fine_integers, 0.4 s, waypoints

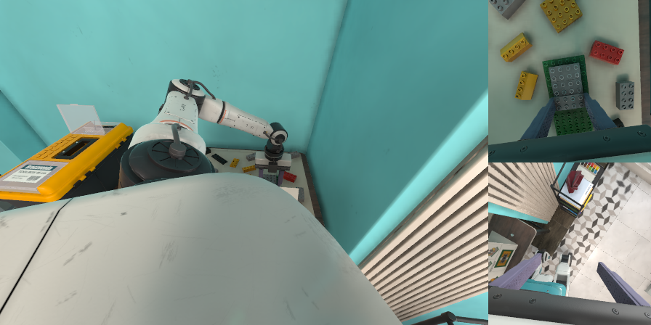R 343 -144 419, 0 0 -100, 0 -100 0, 128. L 346 550 39, 0 0 -100, 92 -40 0, 62. Base. Head 73 40. Camera 94 82 607, 22 74 -64, 96 -29 0
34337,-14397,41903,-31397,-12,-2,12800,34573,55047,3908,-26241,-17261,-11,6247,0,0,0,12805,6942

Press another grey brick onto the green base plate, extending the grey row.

34348,-14411,41899,-31397,-12,-3,12800,34573,55047,2308,-26161,-17378,-25,5248,-8,-2,0,12723,6936
